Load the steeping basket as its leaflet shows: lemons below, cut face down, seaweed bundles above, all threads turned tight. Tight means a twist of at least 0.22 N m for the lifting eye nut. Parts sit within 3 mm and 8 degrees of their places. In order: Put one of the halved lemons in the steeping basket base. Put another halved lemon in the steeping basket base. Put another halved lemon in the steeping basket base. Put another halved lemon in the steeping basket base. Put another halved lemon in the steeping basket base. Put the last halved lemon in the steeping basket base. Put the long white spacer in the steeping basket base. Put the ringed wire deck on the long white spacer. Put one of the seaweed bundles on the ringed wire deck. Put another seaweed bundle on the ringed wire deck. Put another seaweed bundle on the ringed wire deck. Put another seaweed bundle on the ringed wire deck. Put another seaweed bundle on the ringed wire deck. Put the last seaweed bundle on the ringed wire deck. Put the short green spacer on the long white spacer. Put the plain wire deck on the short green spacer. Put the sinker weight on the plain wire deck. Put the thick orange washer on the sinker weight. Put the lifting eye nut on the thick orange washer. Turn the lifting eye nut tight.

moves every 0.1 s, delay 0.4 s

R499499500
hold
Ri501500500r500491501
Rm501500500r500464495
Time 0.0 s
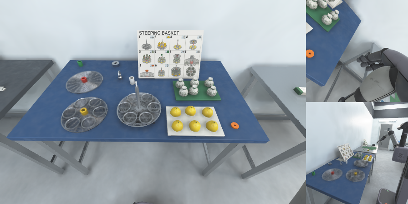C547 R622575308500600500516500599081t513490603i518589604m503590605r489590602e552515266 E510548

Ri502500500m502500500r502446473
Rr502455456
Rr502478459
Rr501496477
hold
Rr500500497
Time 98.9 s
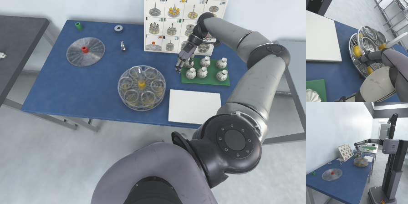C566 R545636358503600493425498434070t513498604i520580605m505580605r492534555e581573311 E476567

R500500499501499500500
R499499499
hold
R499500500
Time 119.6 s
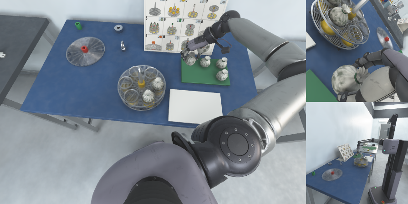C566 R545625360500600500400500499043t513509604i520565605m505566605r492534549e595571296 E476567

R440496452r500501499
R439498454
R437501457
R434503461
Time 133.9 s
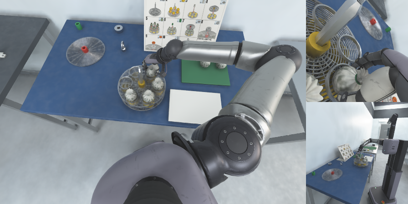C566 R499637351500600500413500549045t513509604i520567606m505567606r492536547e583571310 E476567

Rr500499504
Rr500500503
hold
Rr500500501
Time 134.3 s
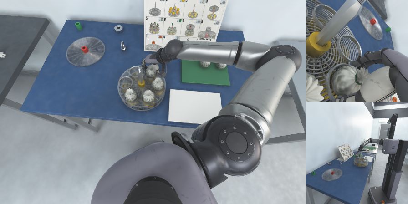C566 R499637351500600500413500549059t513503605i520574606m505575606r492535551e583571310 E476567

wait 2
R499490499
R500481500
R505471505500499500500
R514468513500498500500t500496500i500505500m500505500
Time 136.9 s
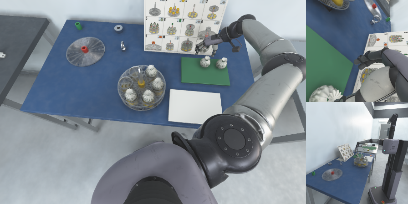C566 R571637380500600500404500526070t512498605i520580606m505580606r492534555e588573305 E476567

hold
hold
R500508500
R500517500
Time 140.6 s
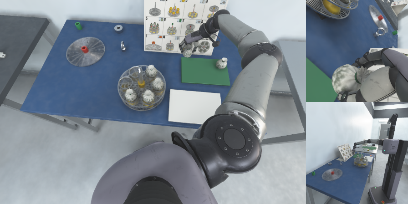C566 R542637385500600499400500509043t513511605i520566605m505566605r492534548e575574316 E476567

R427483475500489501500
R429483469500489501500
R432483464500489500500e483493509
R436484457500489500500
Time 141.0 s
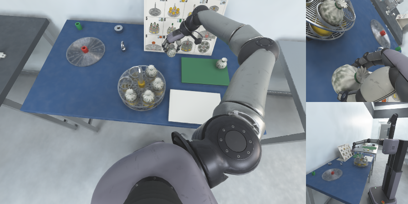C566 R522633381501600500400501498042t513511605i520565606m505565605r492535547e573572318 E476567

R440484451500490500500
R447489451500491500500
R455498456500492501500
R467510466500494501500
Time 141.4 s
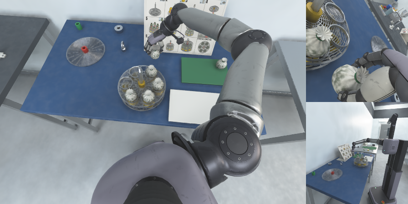C566 R500628372500600500401500487042t513511605i520565606m505565605r491536547e567569321 E476567

R480520479
R490522489500498500500
hold
R499508497
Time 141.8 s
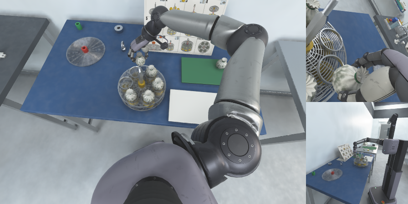C566 R483625358500600500403501477041t513511605i520565606m505565605r491536547e563567323 E476567

hold
hold
hold
hold
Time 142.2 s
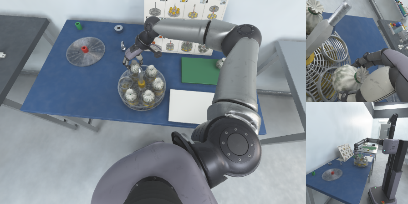C566 R479631353500600500404500473041t513511605i520565606m505565605r491536547e561568324 E476567

hold
hold
R500499499
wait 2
R499505499
R498511499
R498515499
R499516499t501509499i499496499m500495499
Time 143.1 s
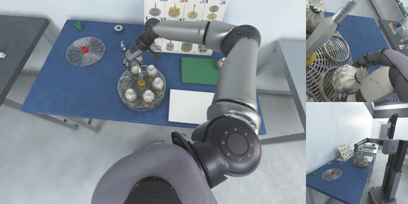C566 R479631353500600500404500473041t513511605i520565606m505565605r491536547e561568324 E476567

R499511499t500503500i500499500m500498500
Rt500499500i500501500m500501500e499507500
Rt500498500i500502500m500502500
Rt500497500i500504500m500504500
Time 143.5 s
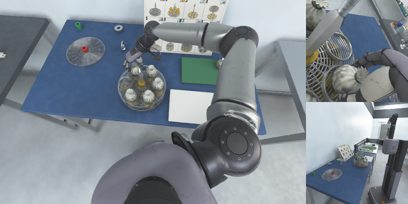C566 R478635353500600500404500473041t513511605i520565606m505565605r491536547e560569324 E476567

Rt500496500i500505500m500504500
Rt500493500i500508500m500508500r500499504
Rt500495500m500506500
Rt500497500r501499505
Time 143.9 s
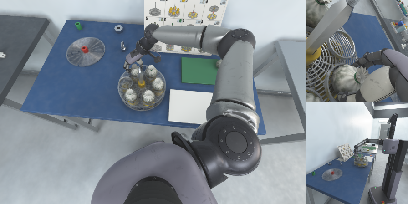C566 R478637353500600500404500473045t513509605i520567606m506567605r491536547e559571324 E476567

Rr501499504
Rr500499504
hold
Rr500500502
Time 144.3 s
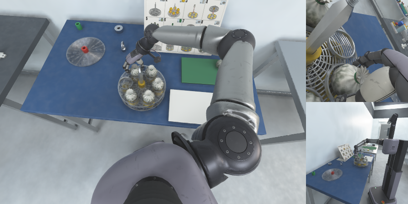C566 R478637353500600500404500473059t513503605i520574606m506574605r491535551e560572324 E476567

hold
hold
R500490499
R501480500
R507468501500503500500
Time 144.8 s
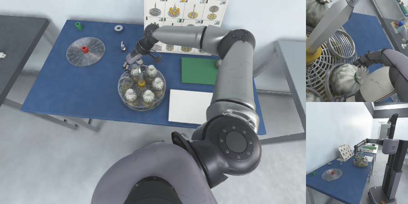C566 R478637353500600500404500473060t513503605i520575606m506575605r492534555e560572324 E476567

R516461502500506500500t500495500i500505500m500505500
R533464505500512500500
R549470508500518500500t500496500
R561477510500523500500
R567482511500525500500
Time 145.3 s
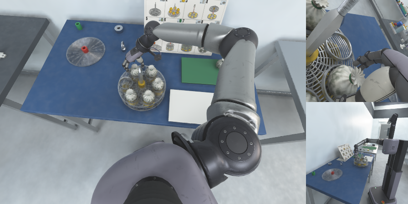C566 R479633353500600500403500474060t513503605i520575606m506575605r492534556e561570324 E476567

R569485512500526500500
R569488512499526500500
R569492512499526500500
R569494512499525500500
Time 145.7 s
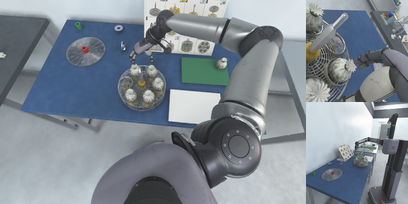C566 R491623356500600500401500489069t513498605i520580606m506580605r492534556e573565318 E476567

R569497512500526499500
R569498512500526499500
R569499512500526499500
R570500513500526500500
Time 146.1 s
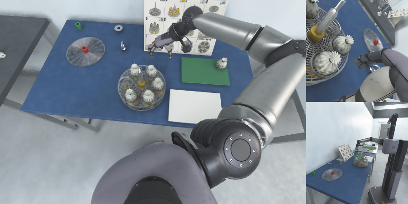C566 R515619361500600500402500520069t512498605i520580606m506580605r492534556e589567303 E476567

R570501513500526500500
R570503513500526500500
R570506513500526499500
R569510513500526499500e508505481
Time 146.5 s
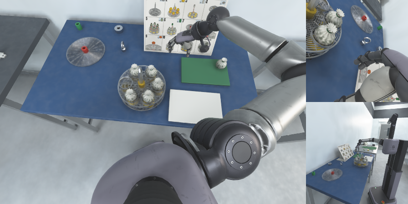C566 R533618364500600500410500543069t512498605i520580606m506580605r492534556e596570295 E476567

R569515513500526499500e506503485
R568520512500525499500
R567524512500525499500
R565528512500524500500
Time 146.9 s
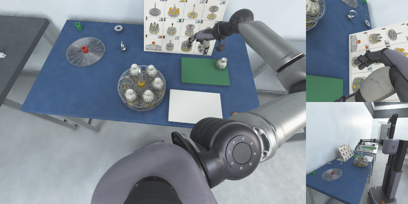C566 R555619369499600500425500566069t512498605i520580606m506580605r492534556e600573287 E476567

R562530511500523500500
R556531510501521499500
R547527508501518499500
R536521506501514499500
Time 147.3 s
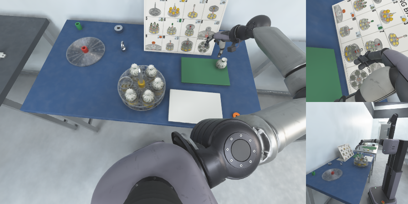C566 R576624373500600500445500583069t512498605i520580606m506580605r492534556e602574283 E476567

R522513504
R511506502
R504502500
hold
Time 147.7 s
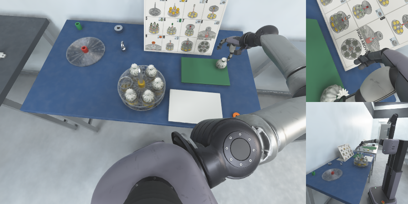C566 R594634377499600500466500594069t512498605i520580606m506580605r492534556e601574284 E476567

hold
hold
R498508500
R498517500
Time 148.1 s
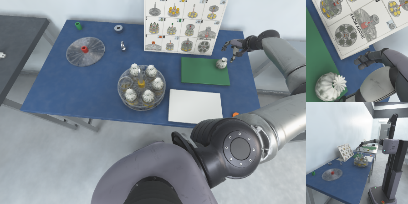C566 R600637378500600500472500596069t512498605i520580606m506580605r492534556e601574285 E476567

R497527500499501500500
R497532499
R498533499
R499530499t500503500i500497500m500496500
R500521499t500504500i500496500m500495500
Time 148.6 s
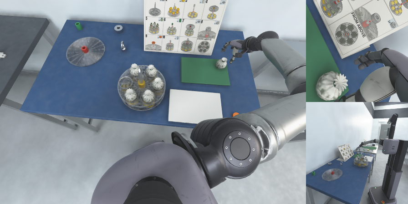C566 R600639378500600500472500596069t512498605i520580606m506580605r492534556e600574286 E476567

R500513499i500496500
Rt500503500i500496500m500495500
Rt500503500i500496500m500495500
Rt500503500i500496500m500495500
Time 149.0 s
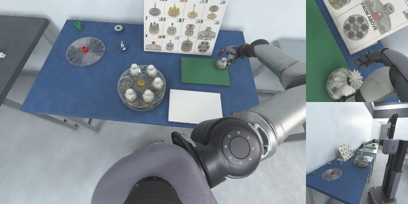C566 R599649378500600499473501596068t513499605i520579606m506579605r492534556e598574290 E476567

Rt500503500i500496500m500495500
Rt500503500i500496500m500495500
Rt500504500i500496500m500495500
Rt500500499i500495500m499500500
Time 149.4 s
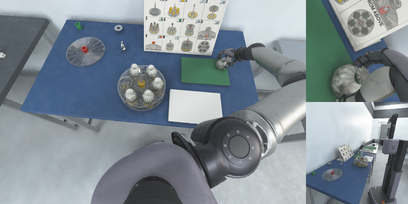C566 R600653378500600499473501596058t513503605i520574606m506573605r492534556e597574292 E476567

Rt500499500i500495500
Ri500495500m500501500
Rt500505500i500500499m500497499
R498497500t500511500i500499500m500495499r500500498
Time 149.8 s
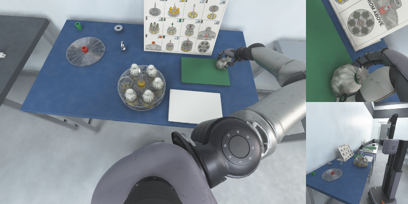C566 R600653378500600499473501596050t513506605i520569606m506568606r492534556e597574292 E476567

R498489500t501516499i499497499m500493498
R496479500t501513499m500495499r500500497
R489467502i499493499m500493499
R478458504m500493499r500500498
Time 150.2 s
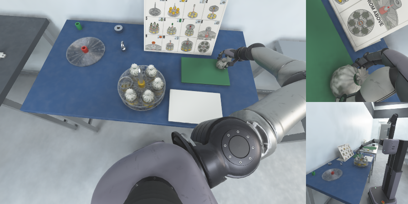C566 R600653378500600499473501596049t513506604i520567605m505567605r492534555e597574292 E476567

R465453508r500500498
R454452512r500500498
R447452514
R443454515t500510499r500500498
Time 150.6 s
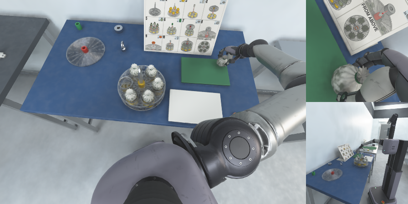C566 R598647378499600499473501596045t513509604i520567605m505566605r492534553e598574290 E476567

R440456514
R437459512
R434464509t499512499i500493500m500493499r500501498
R431469507
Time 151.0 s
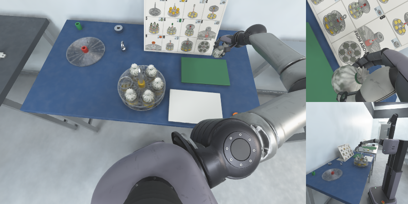C566 R585633382500600499473501596043t513509604i519565605m505565605r492534551e599573288 E476567

R428476503
R426482500
R425488496501499500500t501512499r500501499
R425493492
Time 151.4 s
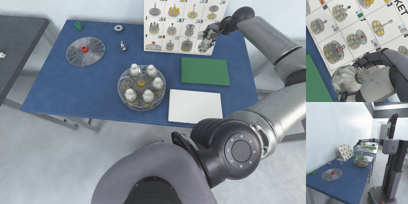C566 R566621385500600499473501596042t513510604i520564605m505565605r492534548e597571292 E476567

R425496489
R426498485e477493526
R427499481e473492527
R428499476e473492525
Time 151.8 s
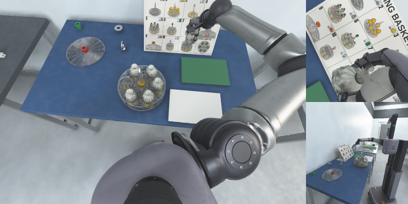C566 R544615385500600499473501596041t512510604i520564606m505564605r492535547e592567300 E476567

R429499472e472492524
R431499468
R433500464
R434500461
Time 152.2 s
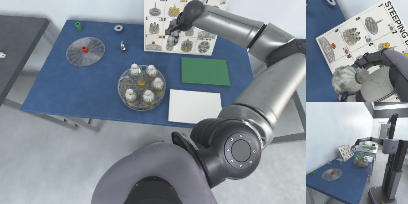C566 R522615381500600500473500596041t512510604i520563606m505564605r492536547e585565308 E476567

R437502457
R440504454
R444507450e459497519
R448510447
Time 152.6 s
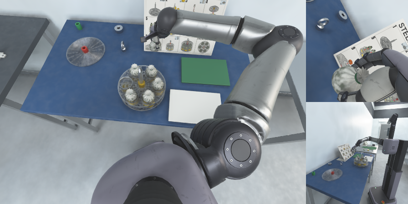C566 R501615371500600500473500596041t512510604i520563606m505564605r492536547e576562315 E476567

R452514444
R456517444
R464522451
R472527462t502512499
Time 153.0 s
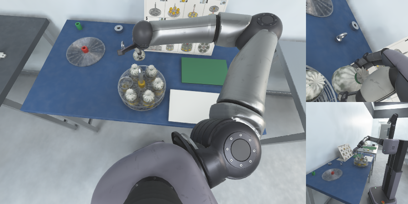C566 R483617357500600500473500596041t512510604i520563606m505564605r492536547e565559321 E476567

R483530475e476515507
R491529486e484517504
R496521494
hold
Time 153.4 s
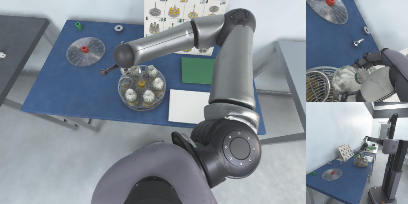C566 R470623342500600500473500596041t512510604i520563606m505564605r492536547e552560326 E476567

hold
R500501499
hold
hold
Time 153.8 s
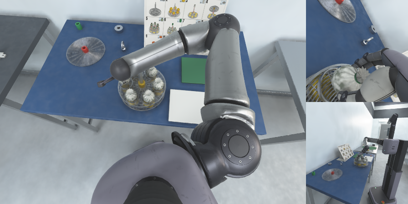C566 R467631337500600500473500596041t513510604i520564606m505564605r492536547e545563327 E476567

hold
R500505498
R500511498
R500515498
R500516498t500509499i500496499m500495499
R500512499t500503500i500499500m500498500
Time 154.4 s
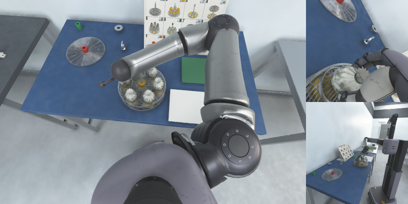C566 R467631337500600500473500596041t513510604i520564606m505564605r492536547e545564327 E476567

Rt500499500i500501500m500501500
Rt500498500i500502500m500502500
Rt500497500i500503500m500503500
Rt500496500i500504500m500504500
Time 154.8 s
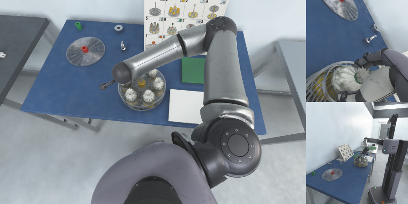C566 R468635337500600500473500596041t513510604i520564606m505564605r492536547e545566328 E476567

Rt500492500i500510500m500509500r500499504
Rt500495500
Rt499498500i500506500r500499504
Rt499501500r500499505
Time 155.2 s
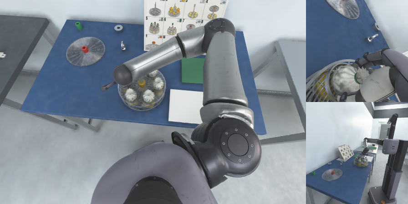C566 R468637337500600500473500596047t513507605i520566606m505567605r492536547e544567328 E476567

hold
Rt500501500r500499504
hold
hold
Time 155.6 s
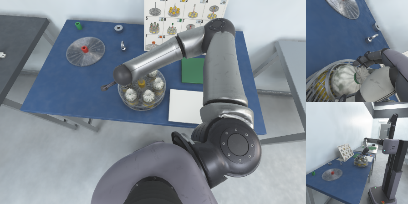C566 R468637337500600500473500596061t513502605i520575606m505574605r492535551e544567328 E476567

R499490499
R500481499
R502468502501501500500
R506460508500502501500e516483496
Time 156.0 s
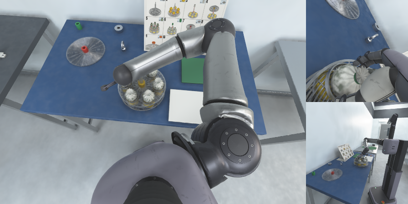C566 R468637337500600500473500596060t513503605i520575606m505575605r492533555e544567328 E476567

R513457520500504504500e527484493
R522460532500507507500e537489490
R530469544500509509500e543495488
R535480551500511510500e544501486
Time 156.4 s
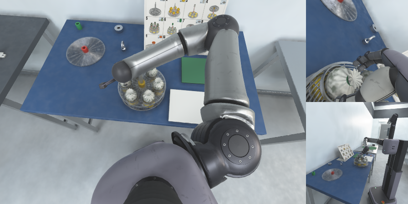C566 R468631337500600500473500596060t513503605i520575606m505575605r492533555e545564327 E476567

R538493555500512511500e540507486
R538503556500512511500e534512487
R537512553500511510500
R533519547501510509500
